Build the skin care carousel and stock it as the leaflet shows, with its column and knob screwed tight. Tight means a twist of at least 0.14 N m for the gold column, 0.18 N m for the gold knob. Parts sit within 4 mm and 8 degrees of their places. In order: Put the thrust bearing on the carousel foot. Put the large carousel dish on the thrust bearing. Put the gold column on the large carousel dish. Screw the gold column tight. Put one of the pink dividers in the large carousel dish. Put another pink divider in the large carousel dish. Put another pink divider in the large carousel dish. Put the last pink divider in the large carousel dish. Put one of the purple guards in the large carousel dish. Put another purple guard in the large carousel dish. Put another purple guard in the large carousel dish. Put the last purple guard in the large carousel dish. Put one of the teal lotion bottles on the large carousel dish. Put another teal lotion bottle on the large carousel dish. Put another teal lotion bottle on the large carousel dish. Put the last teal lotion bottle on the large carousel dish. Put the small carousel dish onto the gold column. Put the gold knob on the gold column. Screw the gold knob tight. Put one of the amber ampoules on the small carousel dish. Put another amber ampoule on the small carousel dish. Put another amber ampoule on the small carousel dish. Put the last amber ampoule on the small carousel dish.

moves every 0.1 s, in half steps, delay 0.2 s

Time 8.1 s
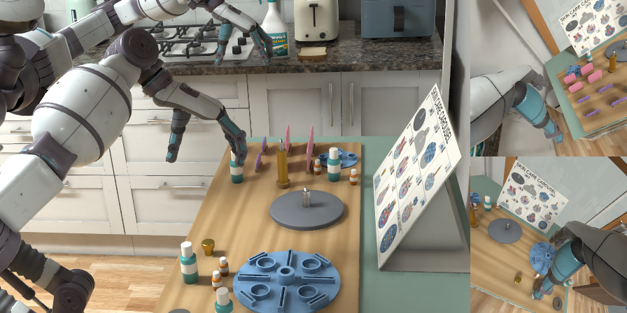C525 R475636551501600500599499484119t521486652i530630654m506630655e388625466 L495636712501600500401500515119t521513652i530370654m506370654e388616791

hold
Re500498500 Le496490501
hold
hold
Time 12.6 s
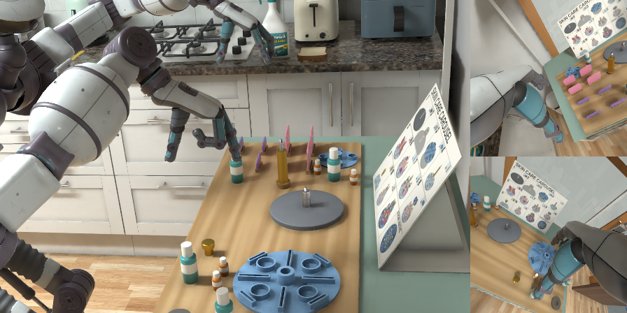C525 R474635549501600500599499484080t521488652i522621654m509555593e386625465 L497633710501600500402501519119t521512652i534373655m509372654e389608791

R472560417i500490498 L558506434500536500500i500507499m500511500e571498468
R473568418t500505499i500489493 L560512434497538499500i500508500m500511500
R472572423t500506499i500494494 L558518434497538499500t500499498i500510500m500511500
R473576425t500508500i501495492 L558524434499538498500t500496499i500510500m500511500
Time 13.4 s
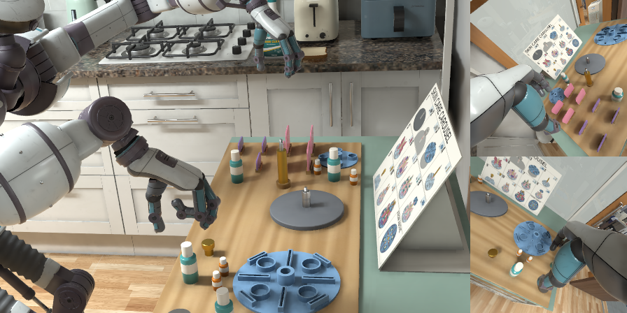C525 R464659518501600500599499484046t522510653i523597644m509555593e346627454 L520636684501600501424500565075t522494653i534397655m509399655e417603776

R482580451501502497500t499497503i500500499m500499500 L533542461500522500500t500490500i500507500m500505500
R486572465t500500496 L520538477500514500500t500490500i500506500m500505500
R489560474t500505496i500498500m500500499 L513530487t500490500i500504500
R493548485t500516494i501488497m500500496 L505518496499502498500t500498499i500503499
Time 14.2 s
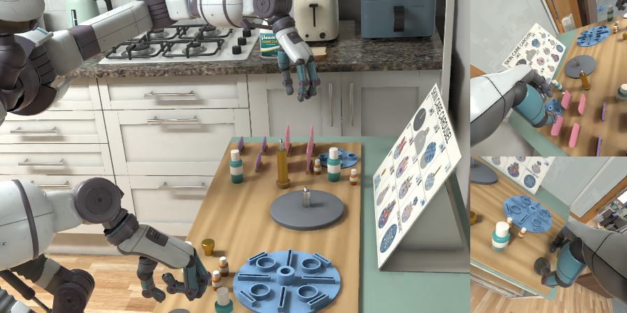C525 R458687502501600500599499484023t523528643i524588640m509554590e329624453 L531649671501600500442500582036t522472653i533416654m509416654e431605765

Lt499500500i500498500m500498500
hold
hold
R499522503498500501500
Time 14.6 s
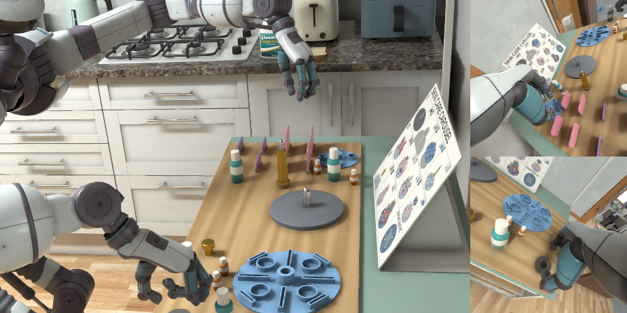C525 R458688501501600500599499483035t523520640i523596642m509554593e328624453 L531649671501600500442500582026t522465652i533418654m509418653e431605765

R499542504
R499548503
R500536500
R500520500
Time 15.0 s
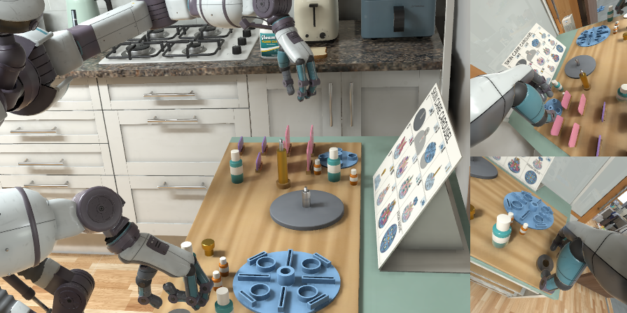C525 R458692502501600500599499484035t523520640i523596642m509554593e329625453 L531649671501600500442500582034t521469653i533415654m509415654e431605765

hold
R500500500
hold
hold
hold
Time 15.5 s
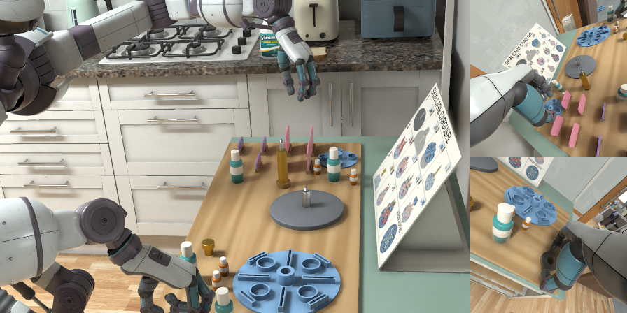C525 R458697502501600500599499483035t523520640i523596642m509554593e330627453 L531649671501600500442500582034t521469653i533415654m509415654e431605765

R500502500
R500504500
hold
R500502500
hold
Ri500501500
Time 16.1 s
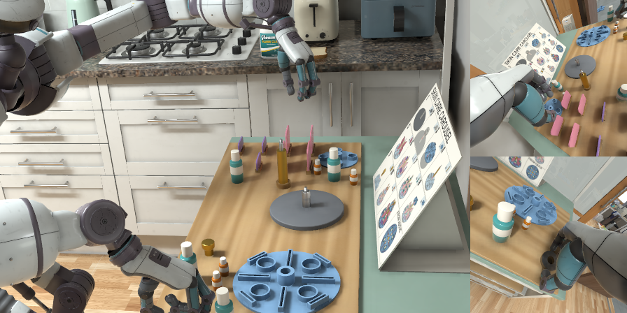C525 R458698502501600499599499483035t523520640i523597642m509554593e330627453 L531649671501600500442500582034t521469653i533415654m509415654e431605765

hold
hold
R500502500t500499501
hold
hold
R500504500
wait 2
Rt501503494i501496494
Rt501504493i501495493
R500502500t501505493i501495494
Rt501504497i501496498
Ri500496499
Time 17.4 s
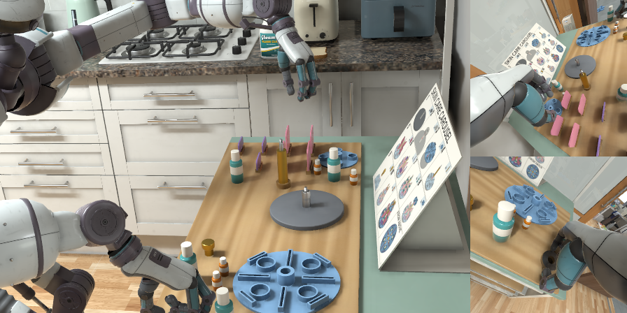C525 R458698502501600500599499483033t523522638i524594639m509554593e330627453 L531649671501600500442500582034t521469653i533415654m509415654e431605765

Rt500502500i500498500
Rt499499502
Rt500503501i501495498m500500497
R500502500t500507500i501491497m500499496
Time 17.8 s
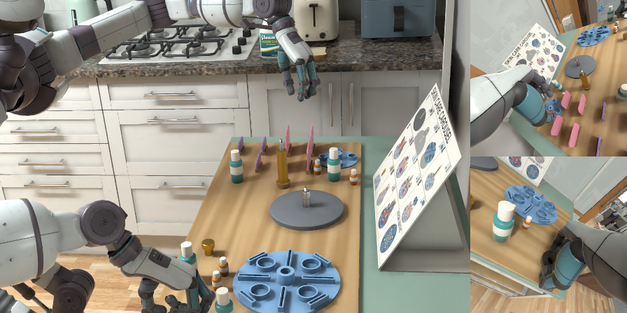C525 R458698502501600499599499483027t524525634i525590635m509554593e330627453 L531649671501600500442500582034t521469653i533415654m509415654e431605765

R500504500t501509499i502491497
Rt501511496i502489497m500500496
Rm500500496
Rm500500496
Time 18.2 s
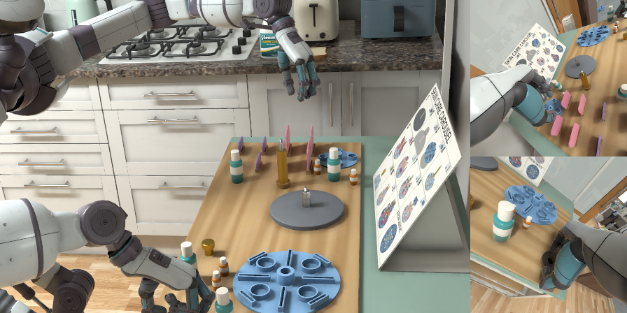C525 R458698502501600499599499483026t524525635i525590635m509554590e330627453 L531649671501600500442500582034t521469653i533415654m509415654e431605765

Rm500500496
hold
Rm500500496
hold
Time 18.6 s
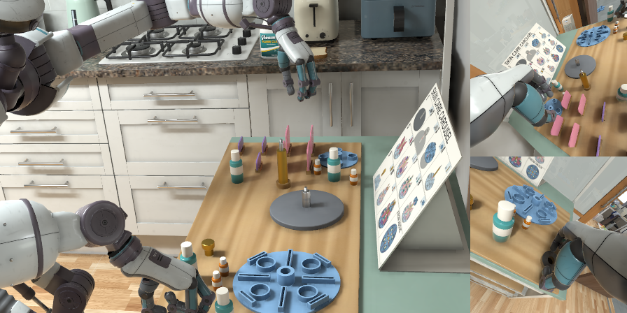C525 R458698502501600499599498483027t524525635i525589635m509554585e330627453 L531649671501600500442500582034t521469653i533415654m509415654e431605765

R500498500m500501497
R500492500
R500486500
R500482500m500501498
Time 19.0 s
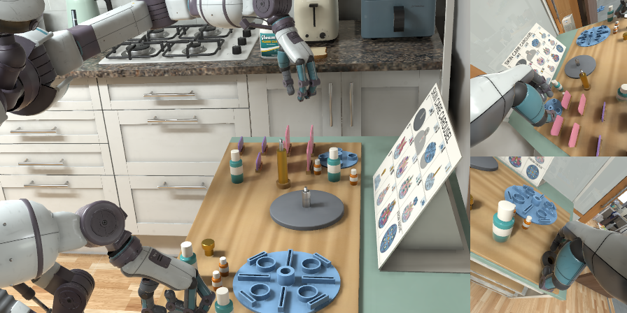C525 R458698502502600499599498483027t524525635i525589635m509554581e330627453 L531649671501600500442500582034t521469653i533415654m509415654e431605765

R500482500
R500480500
R501484502
hold
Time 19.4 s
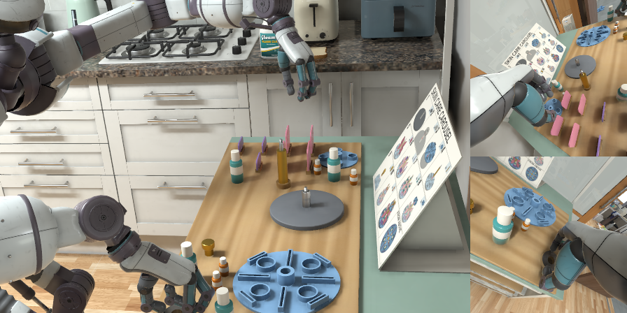C525 R458695502501600499599499483027t524525635i525589635m509556579e329626453 L531649671501600500442500582034t521469653i533415654m509415654e431605765

hold
hold
R504476505500502500500
R511452513500504500500
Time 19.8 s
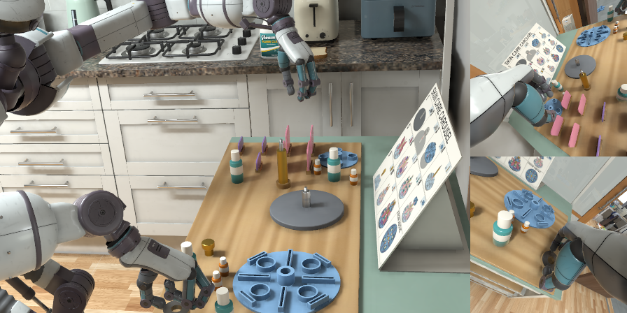C525 R458693502501600499599499483027t524525635i525589635m509556578e329626453 L531649671501600500442500582034t521469653i533415654m509415654e431605765

R523438530498508501500
R535438547499512503500
R549442564499516503500
R559448575498520501500
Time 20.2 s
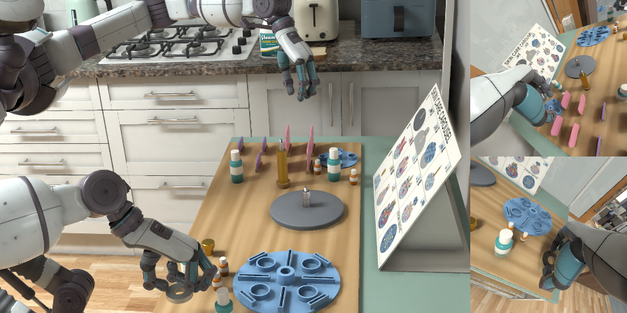C525 R461684506501600499598499479027t524525635i525589635m509556578e333627453 L531649671501600500442500582034t521469653i533415654m509415654e431605765

R567458585498522501500e644546526
R568464589498522501500e649540535
R568468591497524499500e653536548
R568476591497524499500e650532557
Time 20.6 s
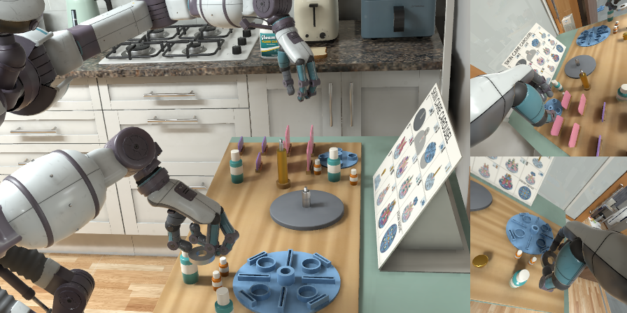C525 R473674522500600499594499466027t524525635i525589635m509556578e356636456 L531649671501600500442500582034t521469653i533415654m509415654e431605765

R571480592498524501500
R571484592498524501500
R571488592496524501500e634496579
R569492593496524499500e622462575
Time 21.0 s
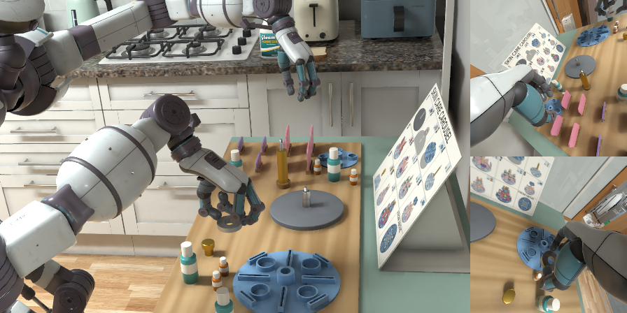C525 R485669538501600499588499452027t524525635i525589635m509556578e386643468 L531649671501600500442500582034t521469653i533415654m509415654e431605765

R569494593497524499500e614432576
R569496593497524499500e607418580
R570498590497524499500e599414587
R570502590499524498500e591414594
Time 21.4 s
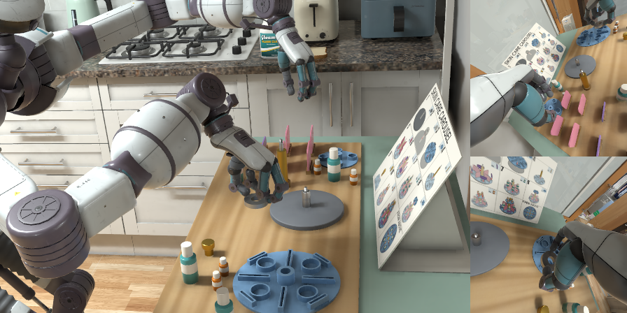C525 R501668560500600498576499435027t524525635i525589636m509556578e412637484 L531649671501600500442500582034t521469653i533415654m509415654e431605765

R568508591499524498500e582418599
R568514589499522498500e574418606
R564518584499522498500e565420611
R559522575499520498500e555446608
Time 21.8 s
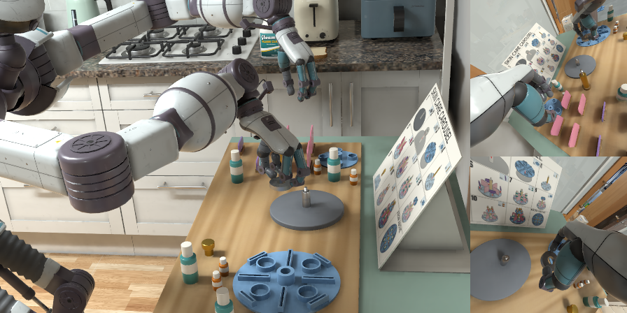C525 R516669579499600497564498423027t524525635i525589636m509556578e432619504 L531649671501600500442500582034t521469653i533415654m509415654e431605765

R546530561499516498500e542486587
R536536545499512498500
R522538527
R511534513502502499500
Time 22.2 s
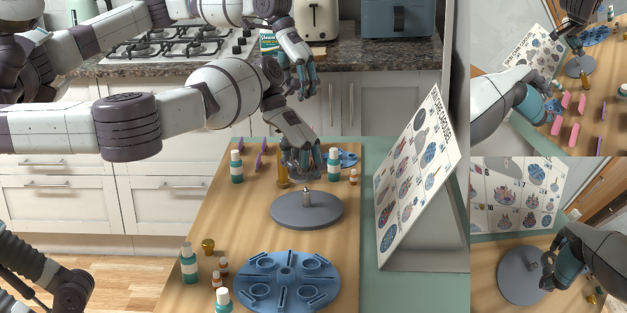C525 R527674594499600496553497415027t524525635i525589636m509556578e443608526 L531649672501600500442500582034t521469653i533415654m509415654e431605765

R501518504
R500504500
R500498500499500498500
R500500500
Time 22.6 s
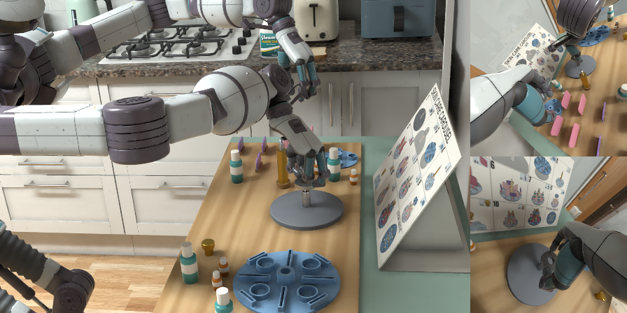C525 R529680597499600497551498414027t524525635i525589636m509556578e446612532 L531649671501600500442500582034t521469653i533415654m509415654e431605765

hold
hold
hold
R500502500
R500506500
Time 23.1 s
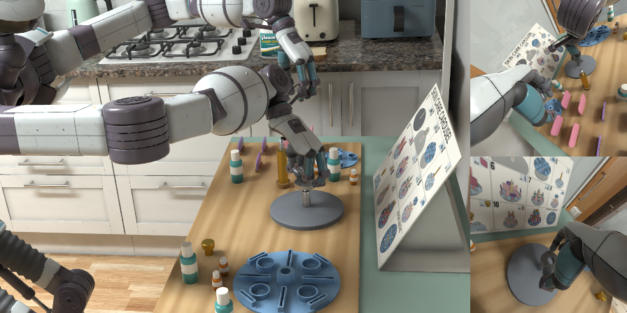C525 R529680597500600497551497414027t524525635i525589636m509556578e446612532 L531649671501600500442500582034t521469653i533415654m509415654e431605765

R500510500501500497500
R500510500
R500508500
R500508500
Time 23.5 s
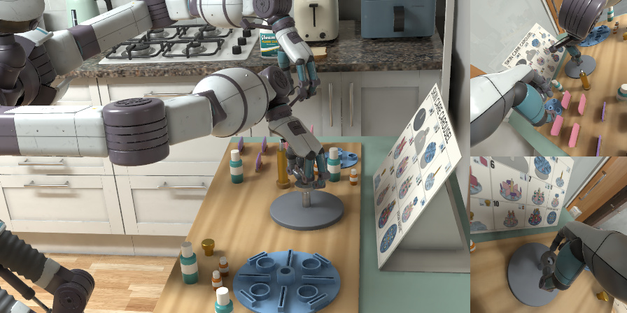C525 R529681597500600497551497414027t524525635i525589636m509556578e446613531 L531649671501600500442500582034t521469653i533415654m509415654e431605765

R498508501
R498510501
R500510500
R500510500
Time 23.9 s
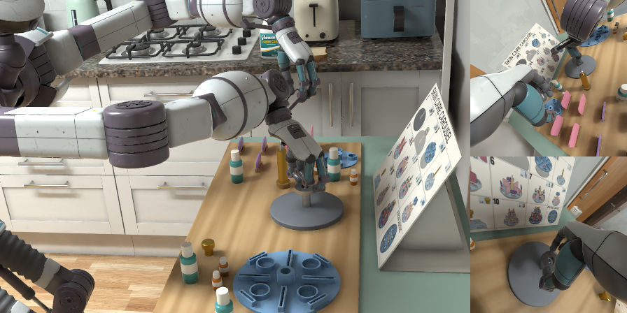C525 R529683597501600497551497414027t524525635i525589636m509556578e446614531 L531649671501600500442500582034t521469653i533415654m509415654e431605765

R500510500
R500510500501500497500
R499510498504500494500
R497510499506500492500
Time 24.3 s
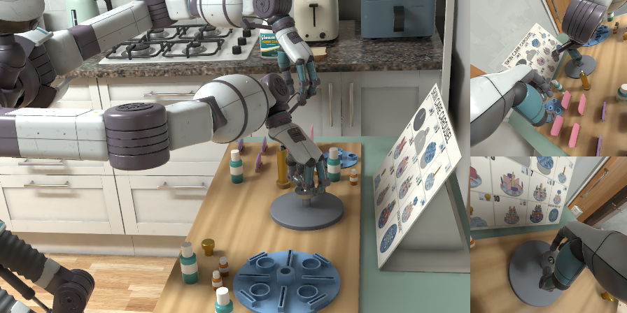C525 R529686597501600497551497414027t524525635i525589636m509556578e446615531 L531649671501600500442500582034t521469653i533415654m509415654e431605765

R497510499506500492500
R497512499506500492500
R497512499503500491500
R497512499505500490500
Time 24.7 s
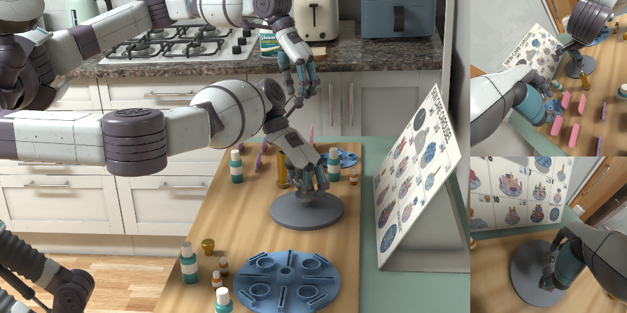C525 R529688597506600501551498414027t525525635i525589636m509556578e445617529 L531649671501600500442500582034t521469653i533415654m509415654e431605765

R497510499506500492500
R497510499506500492500
R499512498
R499512498503500495500
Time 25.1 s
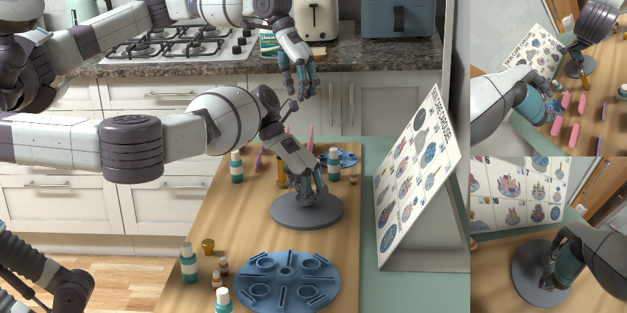C525 R529690597513599504550497414027t525525634i525589636m509556578e444619525 L531649671501600500442500582034t521469653i533415654m509415654e431605765

R500510500
R500510500
R500512500
R500512500
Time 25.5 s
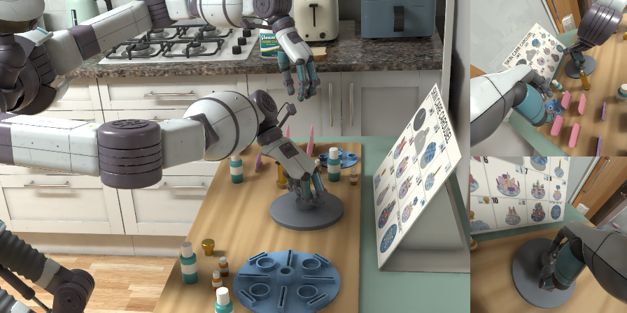C525 R529693597516599506550497414027t525525634i525589636m509556578e443621524 L531649671501600500442500582034t521469653i533415654m509415654e431605765

hold
R500500500
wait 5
Rt501510497
Rt500505499i500495499
Rt500499500i500500501
Ri500501500
hold
Rt500498500i500502499m500500501
Rt499496504i499505503m500499507
Rt498496505i498506506
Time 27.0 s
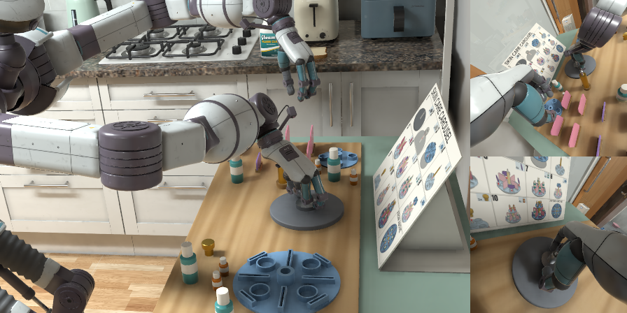C525 R529694597516599506550497414028t525524634i525590636m509556578e443622524 L531649671501600500442500582034t521469653i533415654m509415654e431605765

Rt497498504m500499510
Rt498499502
Rm500500506
R502490499t500499501m500501507
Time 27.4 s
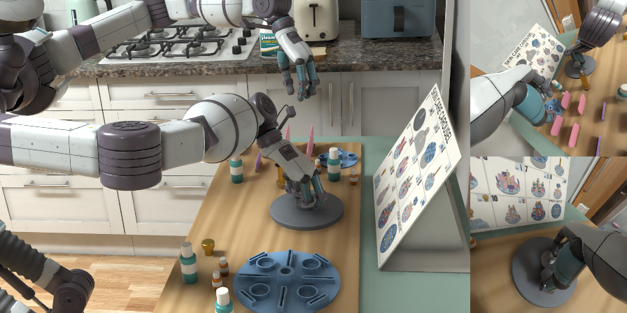C525 R529694597516599506550497414035t523520639i523596641m509554584e443621524 L531649671501600500442500582034t521469653i533415654m509415654e431605765

R503470497t501500501m500501508
R501444489499498503500m500501508
R495424479497498505500t501500500m500500501
R490410465497498505500m500500498
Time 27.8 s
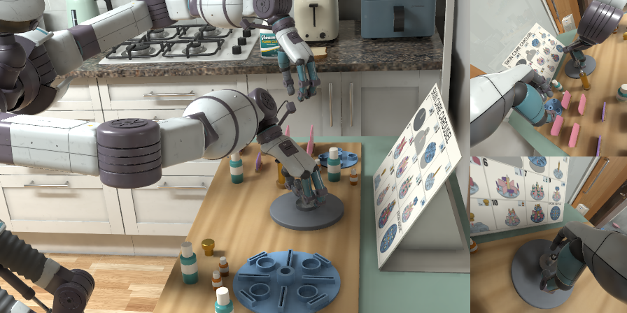C525 R530690596516599506551497414036t522520640i523596641m509554594e443620523 L531649671501600500442500582034t521469653i533415654m509415654e431605765

R487410456497498505500
R487412449496496506500
R487414443496496508500
R486418439496496508500
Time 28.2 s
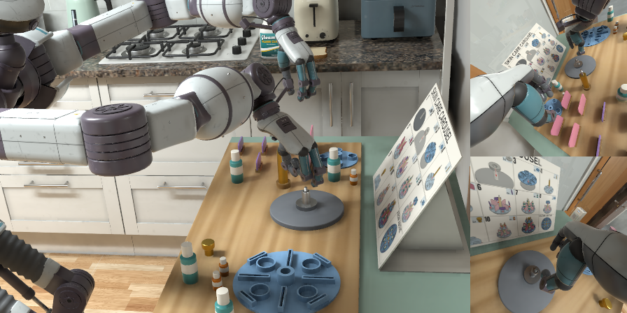C525 R527674590513599504552497415036t523520640i523596641m509555594e440610518 L531649671501600500442500582034t521469653i533415654m509415654e431605765

R485422436494496508500
R485430436494496508500
R485442437494496508500
R487458443496496508500
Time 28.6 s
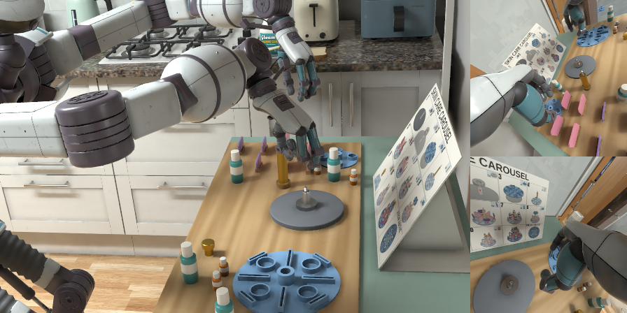C525 R524655576508600501555497417036t523520640i523596641m509555593e433601509 L531649671501600500442500582034t521469653i533415654m509415654e431605765

R487472449496496508500
R491490461
R494508475499498503500
R498516488
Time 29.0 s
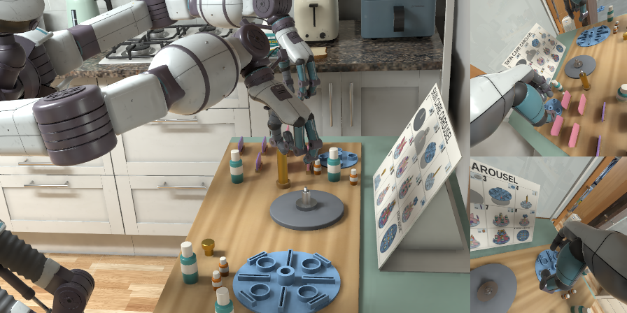C525 R521647564503600498558497418036t523520640i523596641m509555593e427596502 L531649671501600500442500582034t521469653i533415654m509415654e431605765

hold
hold
hold
hold
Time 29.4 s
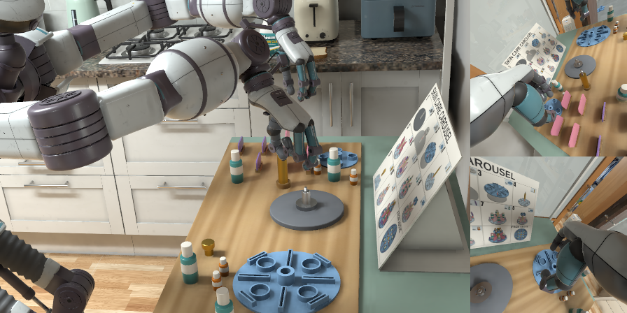C525 R521649562502600498558497419036t523520640i523596641m509555593e425597499 L531649671501600500442500582034t521469653i533415654m509415654e431605765

Rt500499501i500502502m500500501
Rt501492507i501510509m499502516
Rt503481512i503522512m498514540
Rt500473511i508527509m499550556
Rt496476505i507518504m501563543
Rt497485500i507507501m502553519
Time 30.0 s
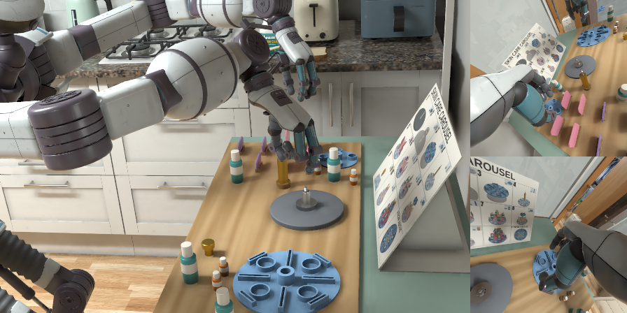C525 R521649562502600498558497419051t524511647i524609651m508556612e426597499 L531649671501600500442500582034t521469653i533415654m509415654e431605765

Rt498494499i504503500m502530502
Rm501516500
hold
Ri500501500m500499500
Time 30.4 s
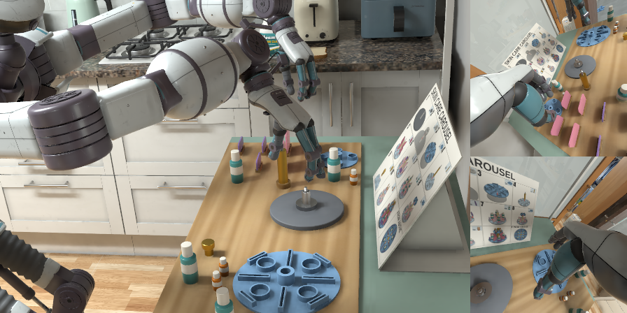C525 R521649562502600498558497419115t522487652i532627655m508618654e426597499 L531649671501600500442500582034t521469653i533415654m509415654e431605765

R498494494t500503501i500497500m500492500
R494486483t500507501i500493500m500489500
R490494463t500510501i500491500m500489500
R486516446t500511501i500491500m500489500
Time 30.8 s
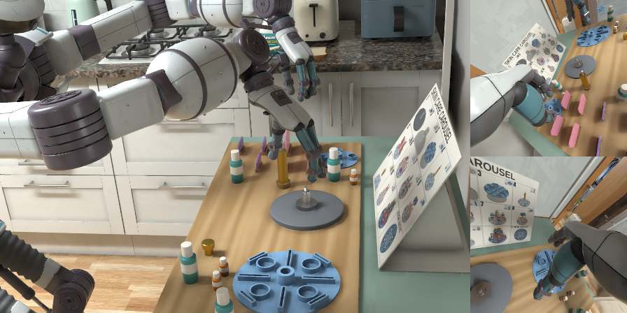C525 R521648562502600498558497419119t521486652i534628654m509627654e425597499 L531649671501600500442500582034t521469653i533415654m509415654e431605765

R481544430t500510500i500490500m500489500
R480562422t500510500i500489500m500489500
R480576420t500511500i500489500m500489500e456534449
R479580425t500511500i500489500m500489500e458532455
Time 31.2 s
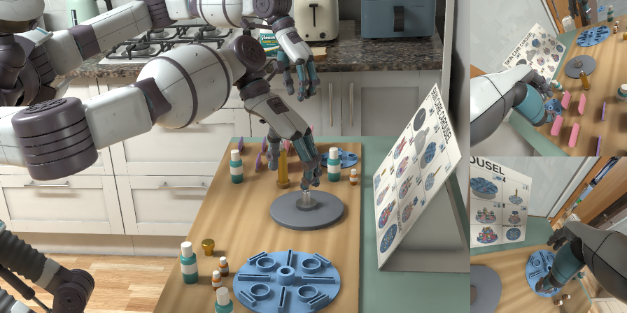C525 R518651551502600498558497419093t522500653i533614655m509611654e419599492 L531649671501600500442500582034t521469653i533415654m509415654e431605765

R482580432t500511500i500489500m500489500
R484578440t500510500i500489500m500489500
R488572451t500510500i500489500m500495500
R490566463t500510500i500495500m500496500
